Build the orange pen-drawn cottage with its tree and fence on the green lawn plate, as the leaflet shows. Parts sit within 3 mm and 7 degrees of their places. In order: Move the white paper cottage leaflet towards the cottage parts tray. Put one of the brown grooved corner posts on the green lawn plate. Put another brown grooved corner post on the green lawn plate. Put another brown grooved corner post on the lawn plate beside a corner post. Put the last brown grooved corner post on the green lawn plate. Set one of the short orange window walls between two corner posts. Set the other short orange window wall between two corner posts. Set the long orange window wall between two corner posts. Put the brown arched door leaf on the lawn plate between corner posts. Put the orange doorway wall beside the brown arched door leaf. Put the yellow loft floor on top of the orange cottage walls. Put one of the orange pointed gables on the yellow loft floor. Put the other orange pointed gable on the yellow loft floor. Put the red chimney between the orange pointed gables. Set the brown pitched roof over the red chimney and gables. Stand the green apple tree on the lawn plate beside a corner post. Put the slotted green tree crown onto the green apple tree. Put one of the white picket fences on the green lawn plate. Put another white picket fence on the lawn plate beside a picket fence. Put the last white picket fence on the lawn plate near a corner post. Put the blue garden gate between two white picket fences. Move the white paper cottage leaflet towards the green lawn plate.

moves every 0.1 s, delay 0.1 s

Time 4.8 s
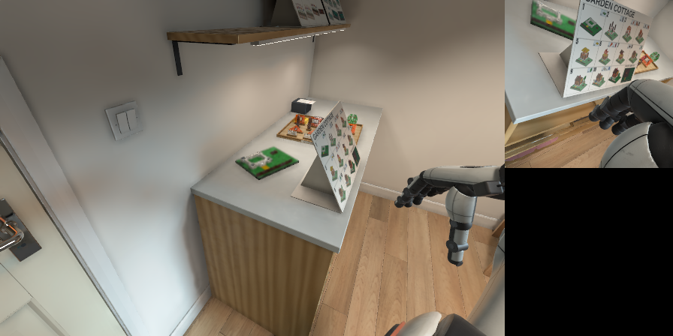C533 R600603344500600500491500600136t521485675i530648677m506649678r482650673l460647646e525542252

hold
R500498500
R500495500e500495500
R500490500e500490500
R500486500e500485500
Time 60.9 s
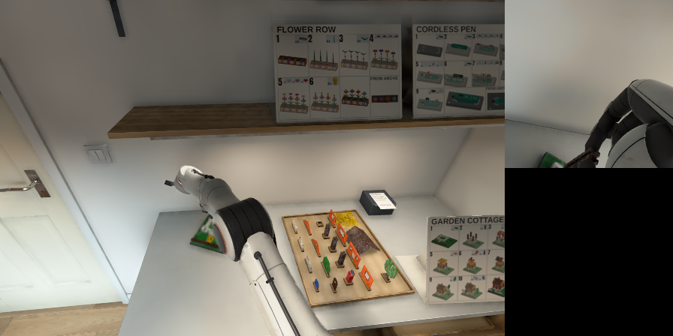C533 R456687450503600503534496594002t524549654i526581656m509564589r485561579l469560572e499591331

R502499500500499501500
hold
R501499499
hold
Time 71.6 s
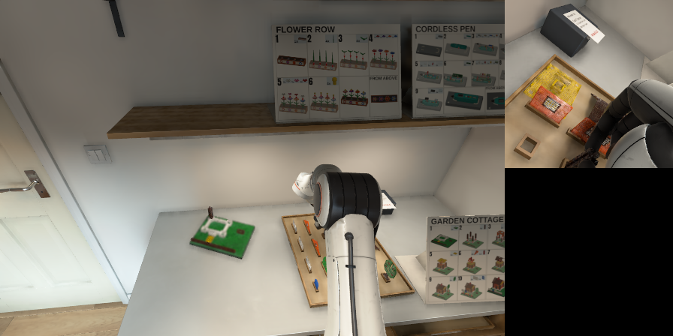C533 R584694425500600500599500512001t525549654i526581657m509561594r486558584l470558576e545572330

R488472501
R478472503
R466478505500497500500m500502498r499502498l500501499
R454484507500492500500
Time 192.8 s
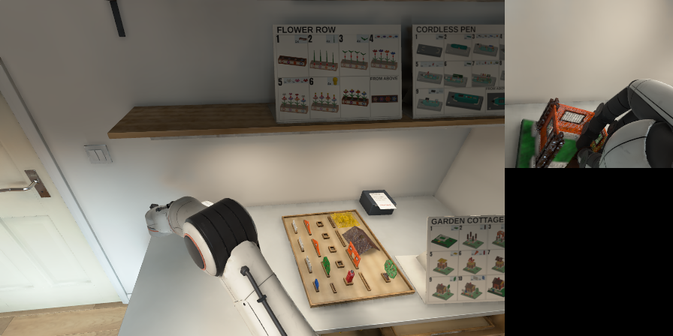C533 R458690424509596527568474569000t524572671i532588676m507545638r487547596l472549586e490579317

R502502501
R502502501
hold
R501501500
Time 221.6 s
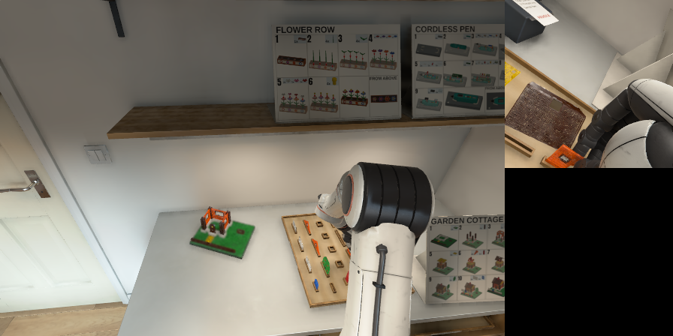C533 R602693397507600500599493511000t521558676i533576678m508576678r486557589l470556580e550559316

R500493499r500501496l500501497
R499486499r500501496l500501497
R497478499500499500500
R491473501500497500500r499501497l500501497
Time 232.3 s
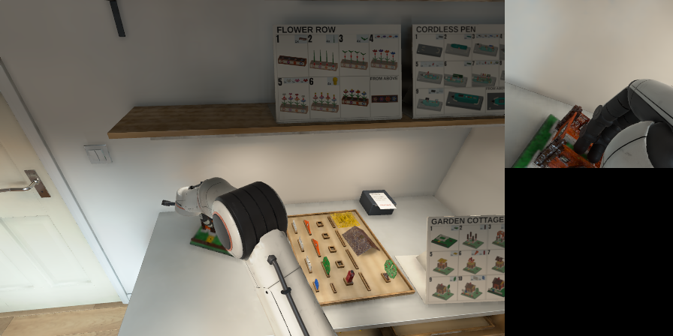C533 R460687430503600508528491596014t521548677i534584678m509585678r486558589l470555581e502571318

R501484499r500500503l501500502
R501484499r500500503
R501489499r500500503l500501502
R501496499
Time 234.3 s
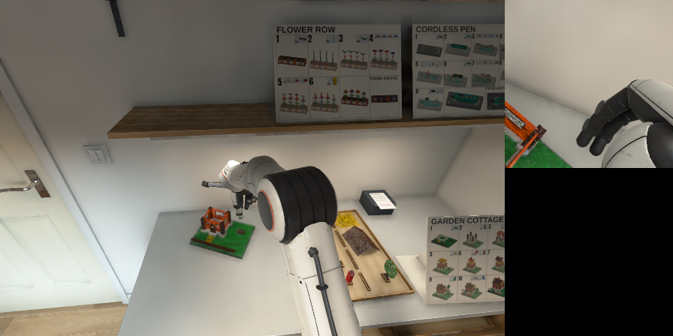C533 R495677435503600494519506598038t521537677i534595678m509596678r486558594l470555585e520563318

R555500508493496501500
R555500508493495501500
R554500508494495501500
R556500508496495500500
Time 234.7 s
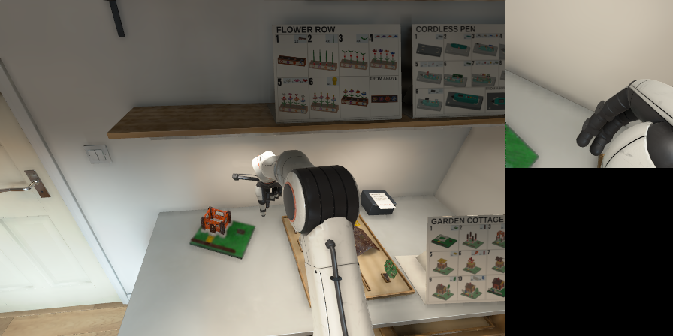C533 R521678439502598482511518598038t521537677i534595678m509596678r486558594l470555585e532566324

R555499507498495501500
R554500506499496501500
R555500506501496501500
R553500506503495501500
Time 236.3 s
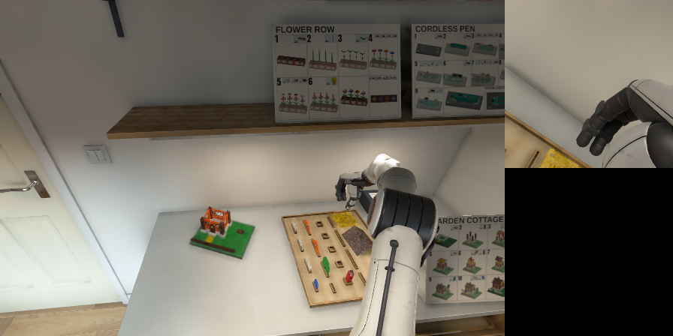C533 R609679451500600499486501599038t521537677i534595678m509596678r486558594l470555585e573584330

R512498500
R504499500
hold
R499499499
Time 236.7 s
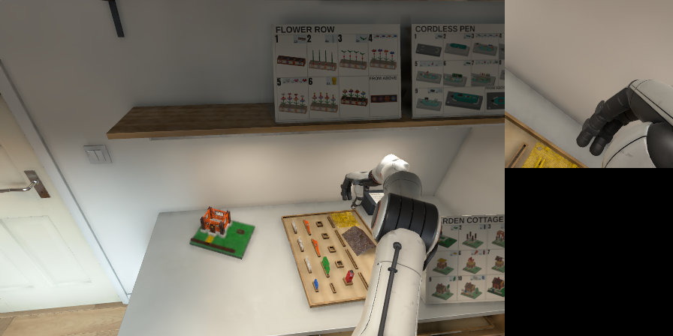C533 R614679451500600500486500599038t521537677i534595678m509596678r486558594l470555585e576588331

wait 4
R498499499
hold
R498498499
hold
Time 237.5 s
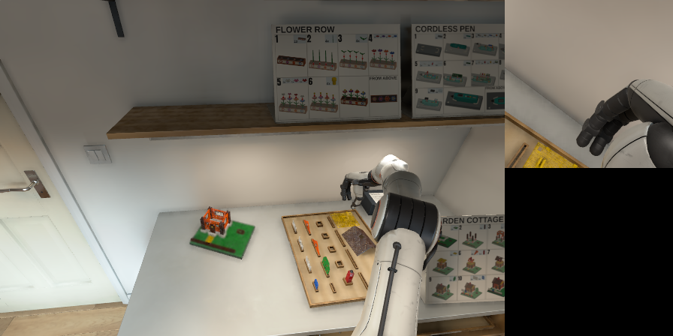C533 R613679451500600500486500599038t521537677i534595678m509596678r486558594l470555585e576588331

hold
R499503499
R499508499
R499516498
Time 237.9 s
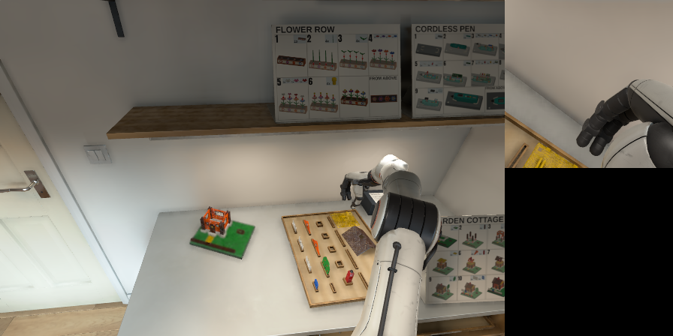C533 R613679452501600500486500599038t521537677i534595678m509596678r486558594l470555585e576588331

R499522498
R499531499
R499534500
R498532499
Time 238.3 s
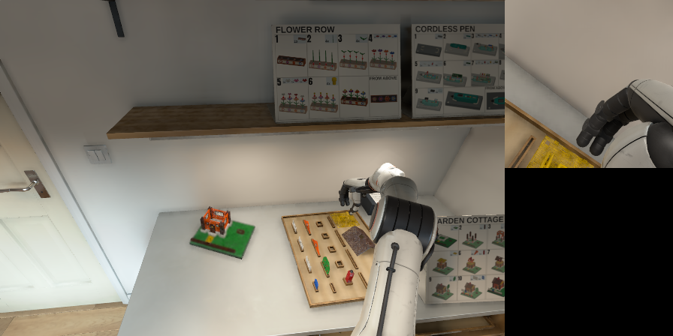C533 R613692451500600500486500599038t521537677i534595678m509596678r486558594l470555585e577593333

R499525499
R499516499
R499509499
R499504499
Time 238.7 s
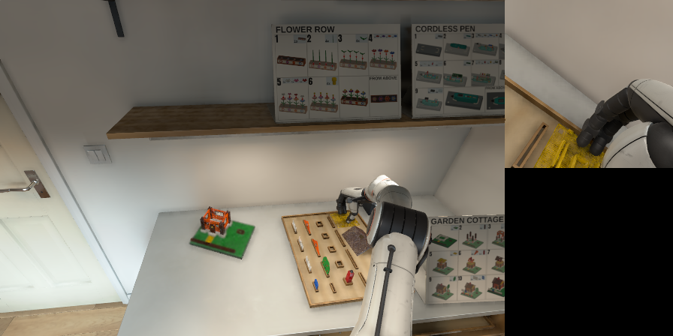C533 R612702451500600500486500599038t521537677i534595678m509596678r486558594l470555585e578597335

hold
hold
Rt501504500i500499500m500498500
Rt501506500i500497500m500496500
hold
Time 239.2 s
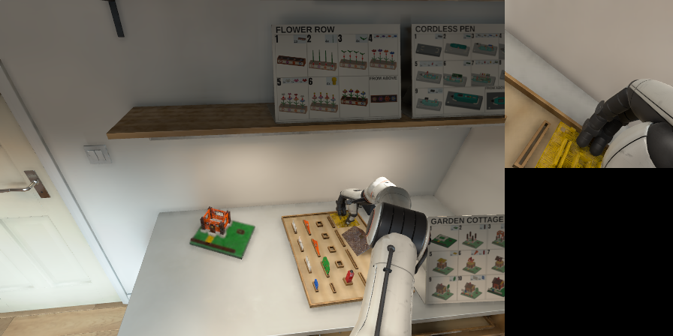C533 R612703451501600500486500599035t521538677i534595678m509595678r486558594l470555585e578597335

Rt500505500i500497500m500496500
Rt500504500i500497500m500496500
Rt500504500i500497500m500496500
Rt500504500i500497500m500496500
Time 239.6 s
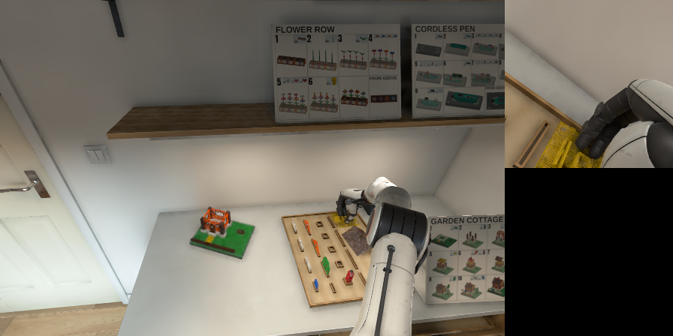C533 R612703451501600500486500599025t522544677i534591678m509590678r486558594l470555585e578597335

Rt500505500i500497500m500496500
Rt500500499i500497500m501500500
Ri500497501m500501500
Ri500496501
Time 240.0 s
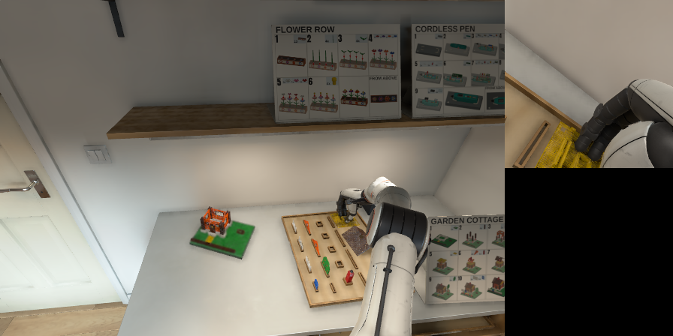C533 R612703451501600500486500599021t522545676i534587678m509588678r486558594l470555585e578597335

Rt500505499i500500499m500498499
Rt501512498i499498498m500495498r500500497l500501497
Rt502518495i499495497m500492497r500500496l501501496
Ri499493497m499492497r500500496
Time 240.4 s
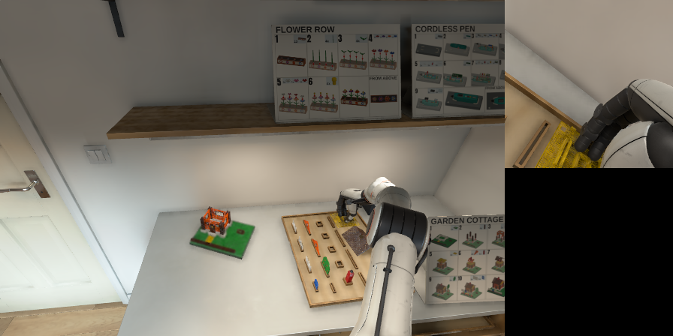C533 R612703451501600500486500599018t522548676i533587678m509587677r486558591l470556582e578597335

Ri499492498r500500496l501501496
Rt501512497i499494499m500493498r500500496
Rt500507499i499497500m500496499r500501496l500501497
Rt500503499i499498499m500498499r500501497l500501497
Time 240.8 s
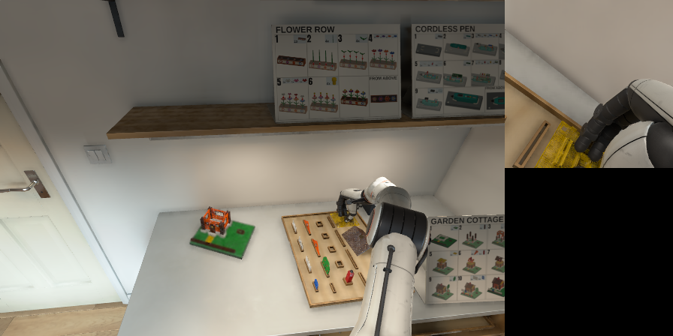C533 R612703451501600500486500599018t522548676i534587678m509587678r486558586l470557578e578597335

Rm500498499l500500499
Rt500504499i500498499r499500501l500499501
hold
R500498499
R500496499r500500501l501500501
R500495499
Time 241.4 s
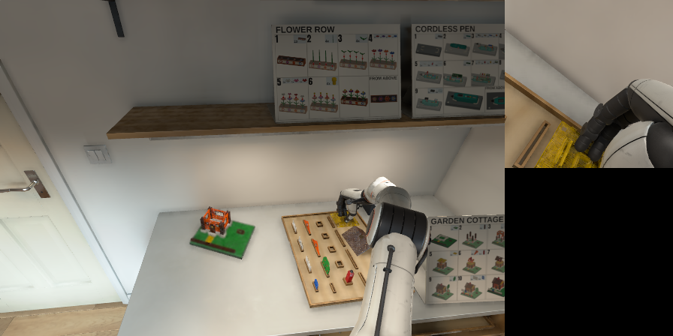C533 R612703451500600500486500599019t522547676i534587677m509587677r485558586l469557578e578597335

R499495499l501500501
hold
Rt500503499m500499500
Rm500499500
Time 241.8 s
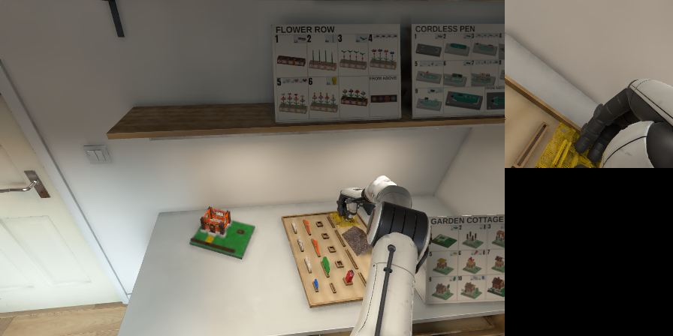C533 R613701451501600500486500599012t522552675i533585677m509585677r486558587l470557579e578597335

hold
R500498499
R500495499
R499491499
R499483499t500501500i500499500m500499500
R499476499t500496502i500501501m500500501r500499507l500499506
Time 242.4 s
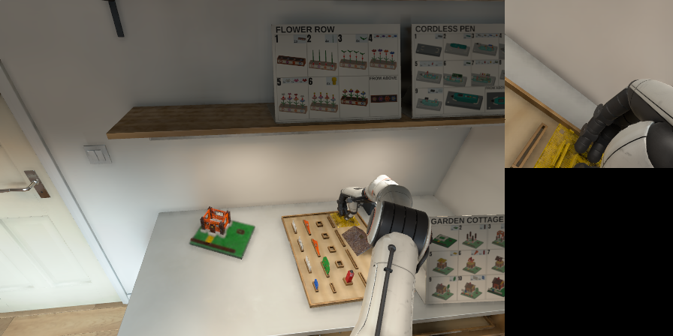C533 R613700451501600500486500599011t522553675i533585677m509584677r486558587l470557579e577596334

R500477499t499499502i500499501m500497501
R499489498t500500501i500498501m500497501
Rt500504500i500496500m500496500
Rt500505500i500495500m500495500
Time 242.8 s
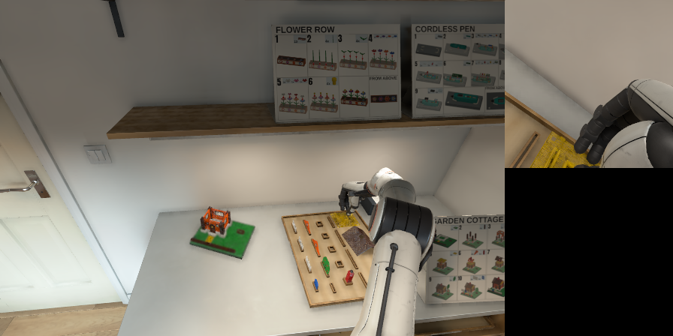C533 R613692451501600500486500599010t521551677i533585678m509582678r486557594l469556585e577592333

Ri500495500m500495500
Rt500504500i500495500m500495500
R500497499t500504500i500495500m500496500
R500494499i500495500
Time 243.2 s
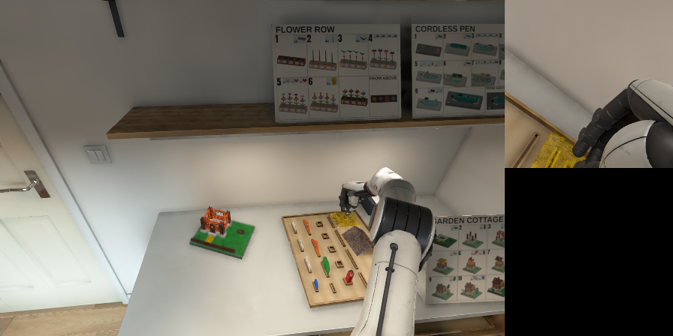C533 R612692451501600500486500599000t522557677i533578678m509575678r486557594l469556585e577592333

R499491499t500505498i500497499m500497499r500500499l501500499
R499490498t501512496i499494498m499494497r500500496l501500496
R499492498t501516494i498493497m499492496
R499495499t500508498i499497499m500496498r500500496l501501496
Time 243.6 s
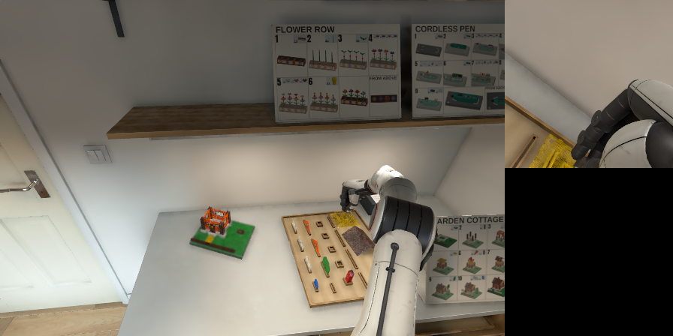C533 R613689451501600500486500599000t522561676i533574678m509573677r486557591l470556582e576590332

Rt500501500i500499500m500499500r500500496l501501496
Rr500501496
Rt500502499r500501496l500501497
Rt500502499i500501500m500498499r500501498
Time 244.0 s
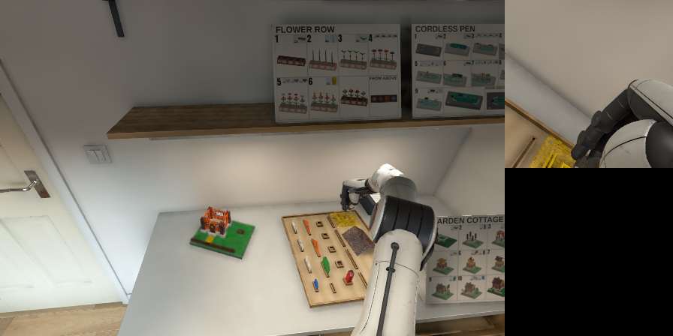C533 R612689451501600500486500599000t522560676i534574678m509573678r486557587l470557578e576590332

Rt500491502i501514503m499493493
Rt500473505i498537505m498482472r500500502l501500501
Rt498452504i495550503m499483448r500500503l500499502
Rt501447500i492549498m501495445r500498505l501498504
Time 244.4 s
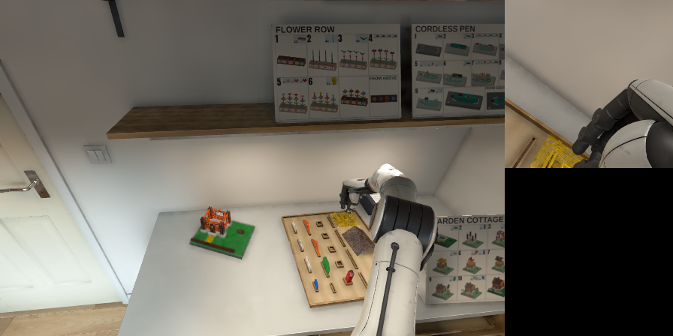C533 R612688451501600500486500599007t522549679i534591682m507564667r486558585l470558577e576590332

Rt501454495i494533495m502506461r500498505l501498505
Rt500471494i492521494r500500503l501498504
Rt499485496m500504493r500500503l500500503
Rr499501502l500500502
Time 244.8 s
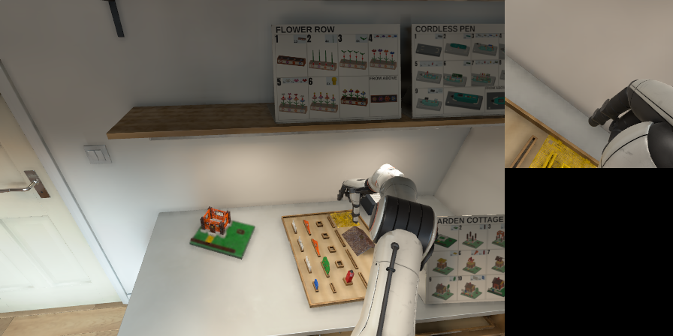C533 R612688451501600500486500599094t521488676i523644678m509561607r486556591l470555583e576590332

Rm500501499r499501502
Rt501506501i500499500l500500501
Rt500512501i500493500
R500498499t500513501i500490500
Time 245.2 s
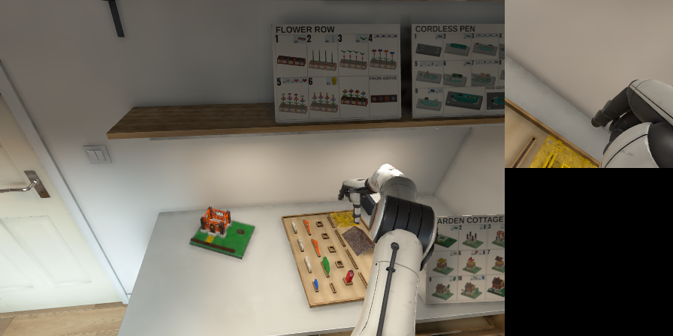C533 R612688451501600500486500599089t522491676i521640679m509562606r486557594l470555584e576590332

Rt500513500i500491499
Rt500513500i500491499
R499498499t500513500i500488500
Rt500513500i500487500
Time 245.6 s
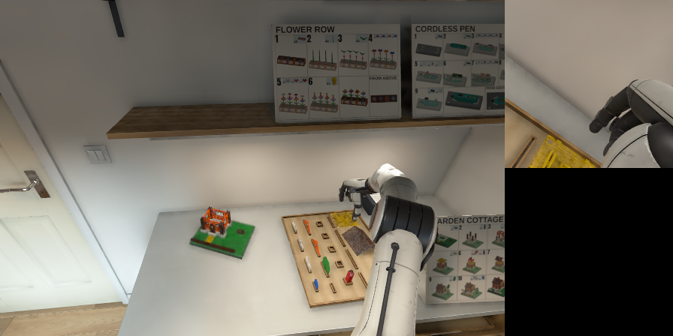C533 R613688451501600500486500599065t521508676i522626678m509562606r486557594l470555585e576590332

Rt500512500i500487500
R499498499501500500500t500510497i500488492
R499497499t500509492i500488485
Rt501509484i502488480
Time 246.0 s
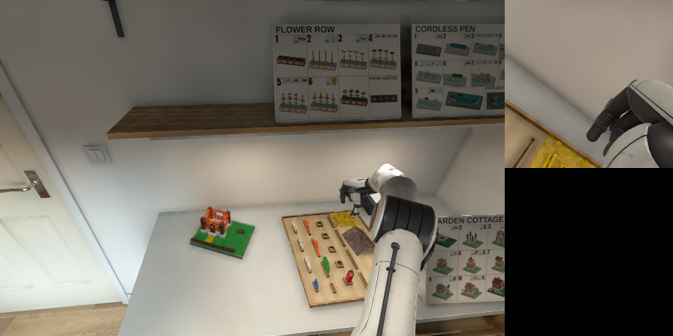C533 R612688451500600501486499599044t522521675i522609673m509562606r486557594l470555585e576590332

R500497499t501507486i502490487
R500497499i502490494
R500496499501500500500t501506493i500498499
R500496499t501511495i500496500
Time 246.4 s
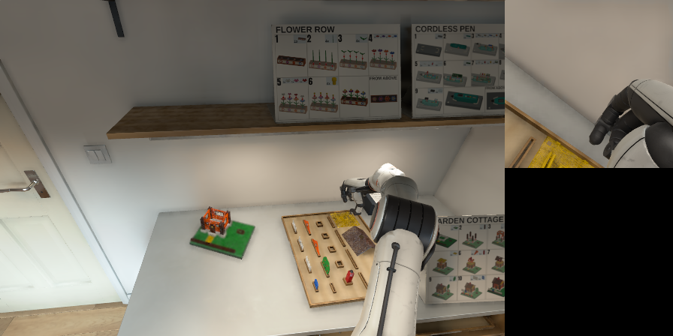C533 R613687451500600501486499599027t523531658i524596657m509562606r486557594l470555585e576589332

Rt500502499i500498499m500500499r500500499l501500499
R499497499501501500500t500497499i500498500m500499500r501500500l501500500
R499496499t500499499i500499500r500500501
R500496499501500500500m500500501r500500501
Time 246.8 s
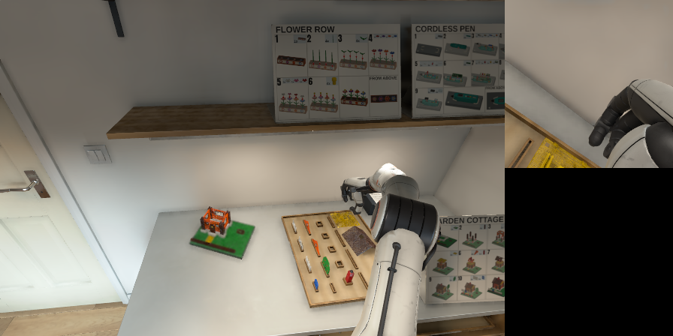C533 R613686451500600502487498599023t523533656i524594656m509561605r486557593l470555584e576589331

R500497499t501507499i500499500
R500497499501500501500t501504499i501497499m500501499r500500499
R500496500t500502500i500499500m500501500
R501497500501500500500i500498500
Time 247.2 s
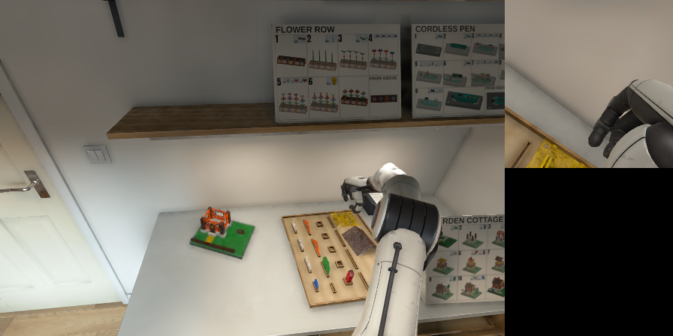C533 R613685452500600504487496599017t524539654i525593656m509562605r486557594l470555585e576588331

R500497500t500503499i500496499m500500498r500501497l500501498
R500497499501500500500t500499500i500500499m500500501r500500501l500500501
R500497500t501501500i500502500m500500501r500500501l500500501
Rt500500501
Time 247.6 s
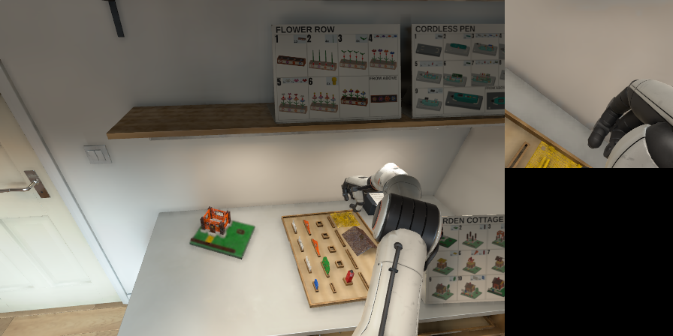C533 R613684452500600505487495599017t524539654i525592656m509562605r486557594l470555585e577588331

R500498500
hold
hold
hold
R500498499501501500500
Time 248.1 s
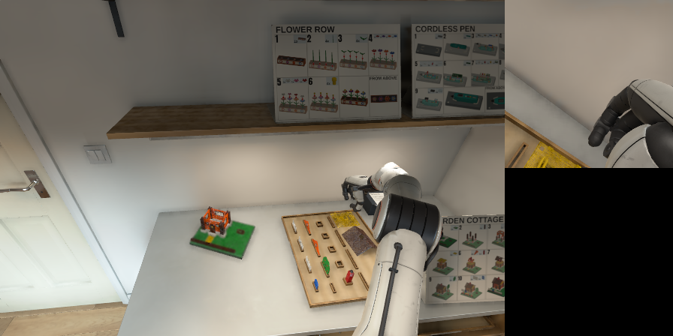C533 R614684452500600505487495599017t524540655i525594656m509562606r486557594l470556585e577588331

hold
R500498500
hold
hold
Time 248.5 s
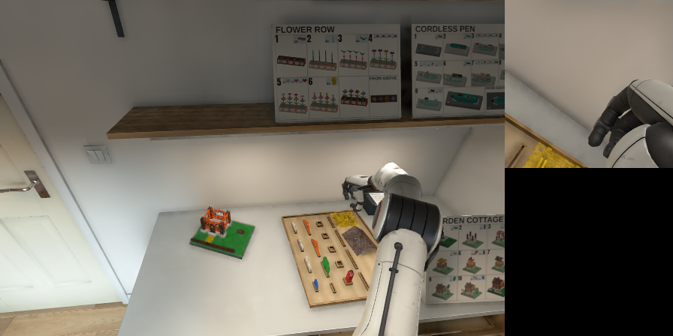C533 R614684453500600505488495599017t524540655i525594656m509562606r486557594l470556585e577588331

hold
R499503498
R499507498
R499515499
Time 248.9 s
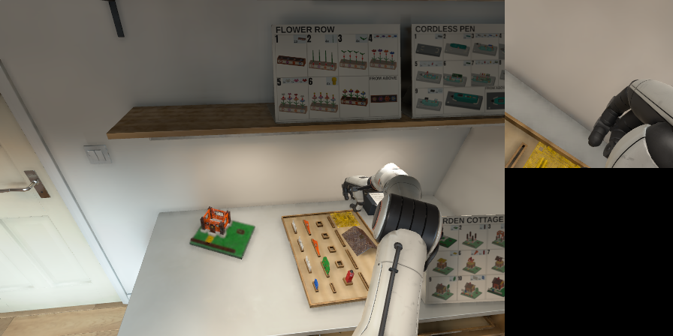C533 R614685453500600505488495599017t524540655i525594656m509562606r486557594l470556585e577588331

R499523499
R499531498
R499534498
R499532498
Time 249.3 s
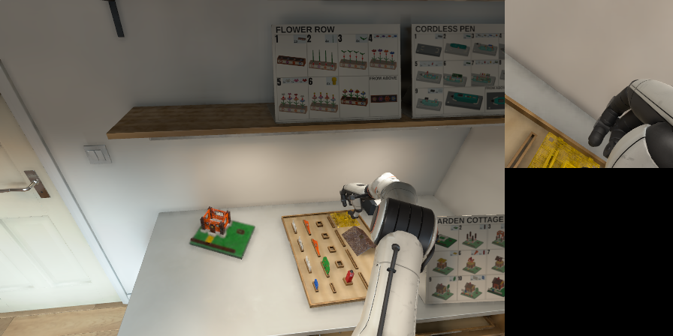C533 R613699452499600505488495599017t524540655i525594656m509562606r486557594l470556585e578594333

R500525499
R500516500
R499510499
R499503499
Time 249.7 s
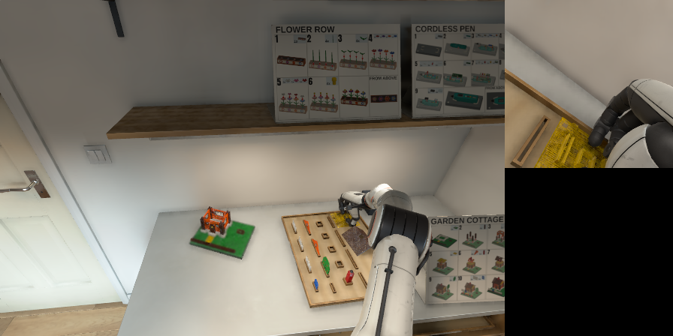C533 R614707452499600505488495599017t524540655i525594656m509562606r486557594l470556585e579599335

hold
hold
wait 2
R499500499
hold
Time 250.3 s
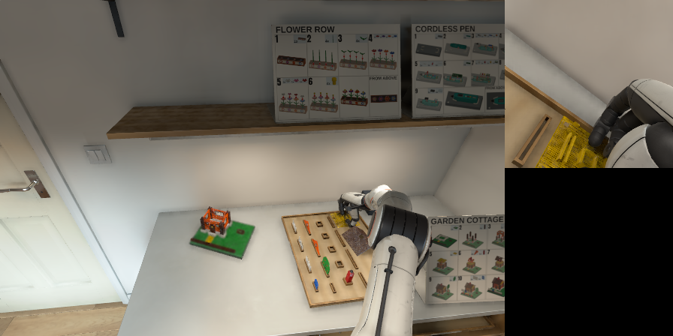C533 R613708452500600505488495599017t524540655i525594656m509562606r486557594l470556585e579599335

R499500499
R500500499
R500501499
hold
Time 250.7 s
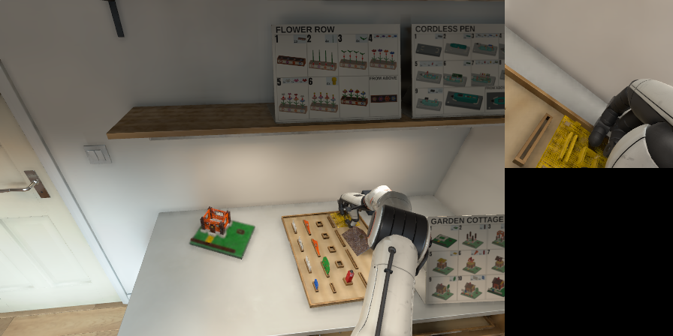C533 R614708452500600505488495599016t524540655i525594656m509562606r486557594l470556585e579599335

R499499499
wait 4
Rt501499500
hold
R500499499499500500500
R500499499498500500500
hold
